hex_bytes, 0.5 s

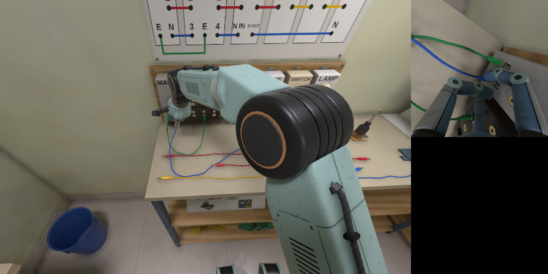R -119 452 543, -22 89 39, 4 -39 92, 17, tips 0 16 115, 15 8 139, -15 9 139. Base. Camera 535, 0 72 70, 100 0 0

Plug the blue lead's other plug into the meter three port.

4E66C664B78F63EA64D8580074C84B800800800800800800800800800
